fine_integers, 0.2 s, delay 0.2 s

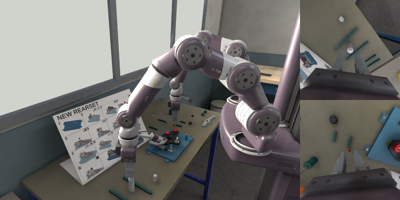R 403 -223 54, 0 1 -100, -24 97 1, 27. L 458 321 107, 0 1 -100, -33 95 1, 33. Base. Camera 216 825 623, 29 -87 -39, -95 -32 0
40290,-22310,5396,3733,-31156,-117,2674,45763,32096,10682,5196,-30948,-108,3257,0,0,0

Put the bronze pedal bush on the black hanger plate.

40405,-22584,5035,3887,-31137,-53,2674,45747,32138,10662,5177,-30950,-105,3256,-6,4,2
